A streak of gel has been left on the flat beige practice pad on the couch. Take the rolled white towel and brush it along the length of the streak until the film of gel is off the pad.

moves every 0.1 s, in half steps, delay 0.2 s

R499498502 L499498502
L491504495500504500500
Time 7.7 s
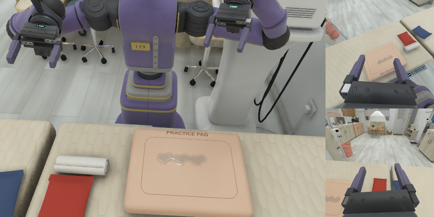C550 R437585348505507400401485494068e396613421 L538585367467550420414521547068e588604414

L481510482501508498500
L465522468502514494500
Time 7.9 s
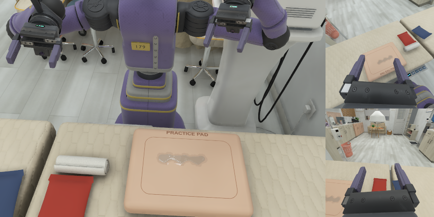C550 R437585348505507400401485494068e396613421 L537585367467550420415521548068e588604413

L450534457502520494500
L441546458504524495500
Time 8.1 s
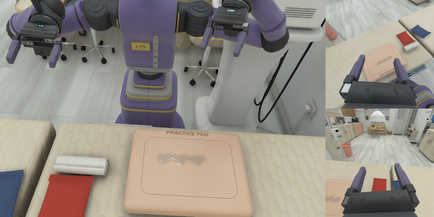C550 R437585348505507400401485494068e396613420 L536587365465550421416521550068e588604411

L434558466504524495500
L431564474502524494500
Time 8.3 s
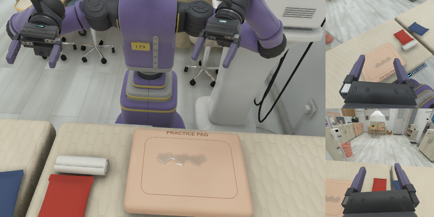C550 R437585348505507400401485494068e396613420 L528592359459553425422522558068e585606407

L432568481502524494500
L433570490504524495500
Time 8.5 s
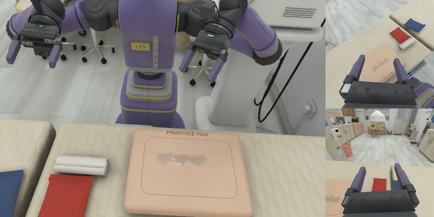C550 R437585348505507400401485494068e396613420 L523597356455555429426523564068e582610402

L433574496505524493500
L434574500503524493500
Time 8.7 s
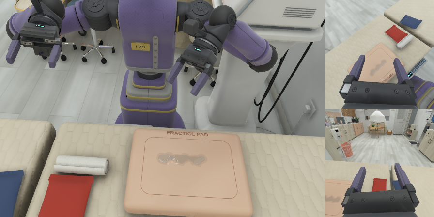C550 R437585348505507400401485494068e396613420 L513606353449557435435524572068e579614399

L434574505502524494500
L433574502504526495500
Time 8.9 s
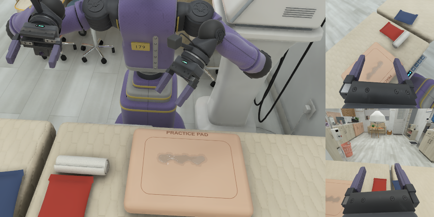C550 R437585348505507400401485494068e396613421 L506615352445560441442524578068e576618396

L432574498505526493500
L433570492505526493500
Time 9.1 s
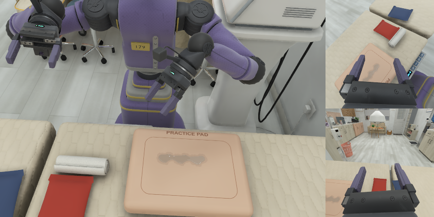C550 R437585348505507400401485494068e396613421 L498623353441561447450525583068e572622394

L433568485505528493500
L435568480505528493500
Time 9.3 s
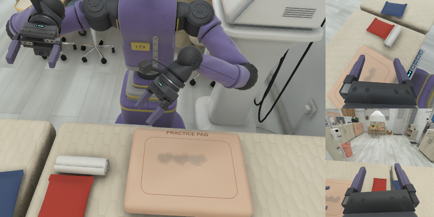C550 R437585348505507400401485494068e396613421 L491631352438564454460524588068e567626392

L436566478505526493500
L438568478502526494500
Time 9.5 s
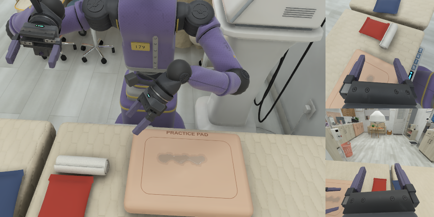C550 R437585348505507400401485494068e396613421 L483639350436567463470523593068e561630390

L438570478502528494500
L444568483505526493500
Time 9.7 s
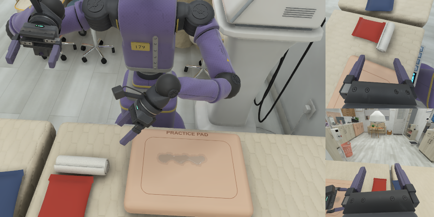C550 R437585348505507400401485494068e396613421 L475647347434569470480522596068e555632387

L452562486504522495500
R503498503 L462554492501518496500
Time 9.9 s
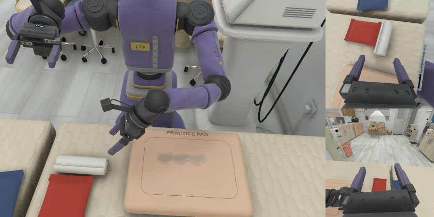C550 R437585348505507400401485494068e396613421 L468655344433571479491521597068e548633386

L475544497501514496500
L487528499501510498500
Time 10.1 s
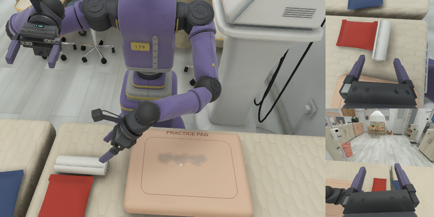C550 R437585348505507400401485494068e396613420 L463661343433573485500520598068e540634385

hold
L501500503
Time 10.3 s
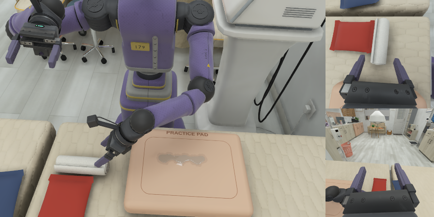C550 R437585348505507400401485494068e396613420 L461666342433574489505519598068e536635385

hold
hold
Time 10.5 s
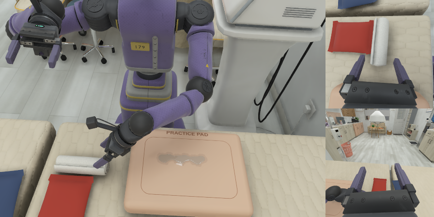C550 R437585348505507400401485494068e396613420 L460667342433574490506519598068e534635385

hold
hold
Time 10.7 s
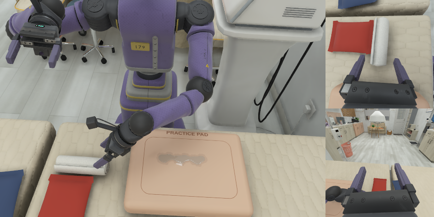C550 R437585348505507400401485494068e396613420 L460667342433574490506519598068e534635385

L503496503
hold
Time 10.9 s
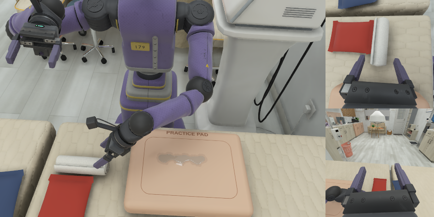C550 R437585348505507400401485494068e396613420 L460667342433574490506519598068e534635385

L503496503
hold
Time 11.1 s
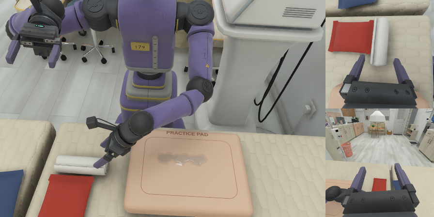C550 R437585348505507400401485494068e396613420 L460667342433574490506519598068e535635385

hold
L497510501
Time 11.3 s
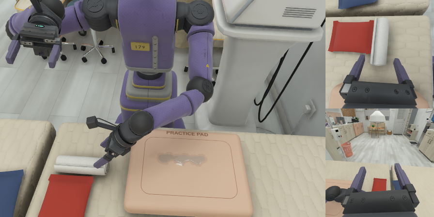C550 R437585348505507400401485494068e396613420 L460666342433574490506519598068e535635385

L494524500
L487536499
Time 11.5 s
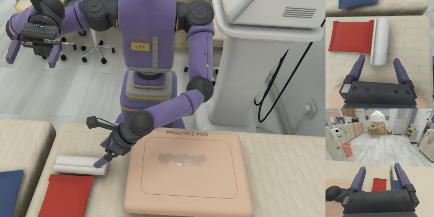C550 R437585348505507400401485494068e396613420 L460667342433574489506519598068e535635385

L482542495
L482540495
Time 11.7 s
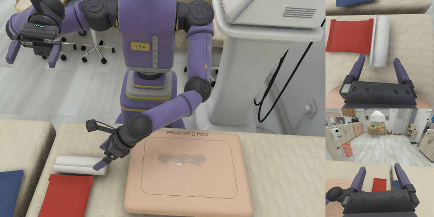C550 R437585348505507400401485494068e396613420 L459670342433574490506519598068e533636385

L485532499
L491522501
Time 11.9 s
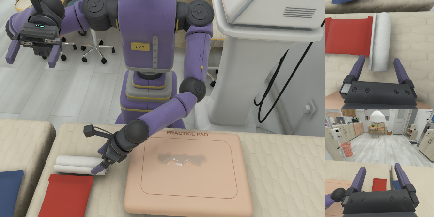C550 R437585348505507400401485494068e396613420 L457675341433574490506519598068e530637386

L496514500
L499506502
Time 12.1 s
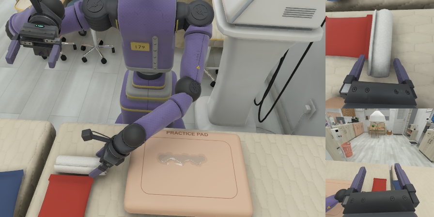C550 R437585348505507400401485494068e396613420 L455679341433574490506519598068e526637386

hold
hold
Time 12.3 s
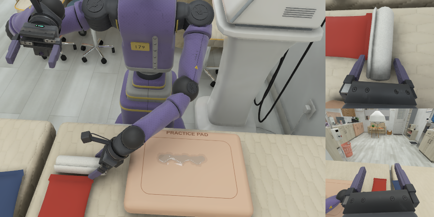C550 R437585348505507400401485494068e396613420 L454681340433574490506519598068e524637387

L503496503501498498460
L503496503501500498460
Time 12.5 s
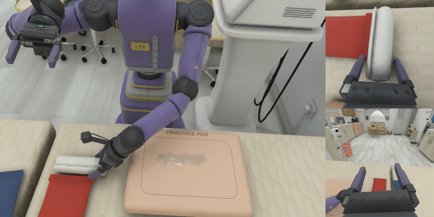C550 R437585348505507400401485494068e396613420 L454681340433574490506519598068e524637387

L502498505500500500460
L502498505499500502460
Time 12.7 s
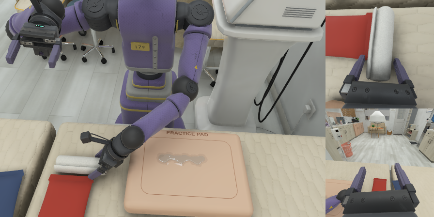C550 R437585348505507400401485494068e396613420 L454681340434574490506519598068e524637387

L503498503500500500460
L503496503500500500490
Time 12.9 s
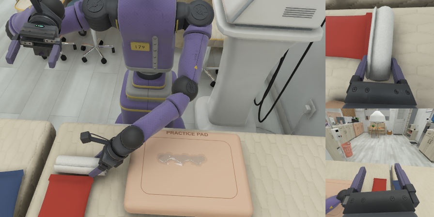C550 R437585348505507400401485494068e396613420 L454681340434574490506519598049e524637387

L503498503498500499490
L503498503498500499490
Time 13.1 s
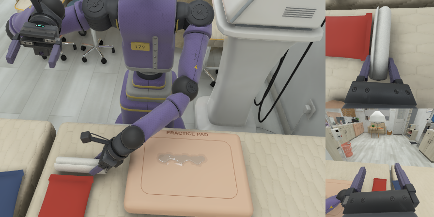C550 R437585348505507400401485494068e396613420 L455680340433574490506519598035e524637387

L502498505500500500490
L502498505500500500490
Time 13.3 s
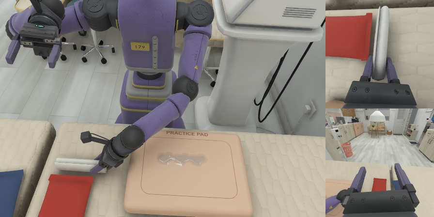C550 R437585348505507400401485494068e396613420 L455681340434574489506519598028e524637387

L502498505500500500490
L502498505500500500490
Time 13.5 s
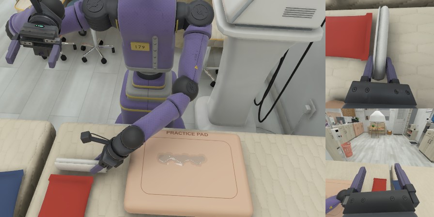C550 R437585348505507400401485494068e396613420 L455680340434574489506519598028e524637387

hold
hold
